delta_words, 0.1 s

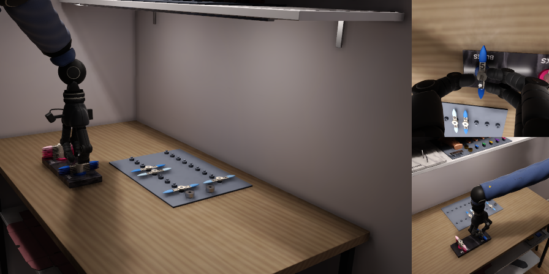R -358 473 1277, 5 100 -8, -57 9 82, 18, tips 0 -21 159, 15 19 160, -15 19 160. Base. Camera 534, 1 29 96, 100 -3 0

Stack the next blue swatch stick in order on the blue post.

R right 3 up 30 away 1 open 3t500499500i500502500m500501500 B500500500
